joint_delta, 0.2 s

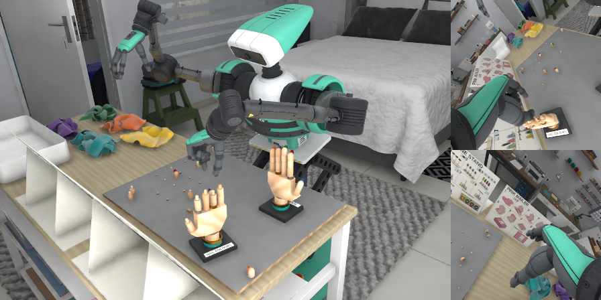R joints 118 63 -49 104 -96 113 -144, 461 -301 1193, 0 -1 -100, 100 0 0, 96, tips 15 -12 123, 21 106 124, 4 106 125, -13 107 122, -28 104 102. L joints 124 47 -95 70 135 -87 -67, 571 199 1038, 4 -3 -100, 7 100 -3, 17, tips 15 -24 124, 15 -70 126, 6 -43 74, -10 -40 66, -22 -39 60. Torso joints 160. Base. Camera 1127 875 1512, -60 -67 -44, -72 69 -6

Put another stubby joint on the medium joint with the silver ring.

R501499500499500501500500 L508501483572472611628501t500500500i500500500m500500500r500500500l500500500
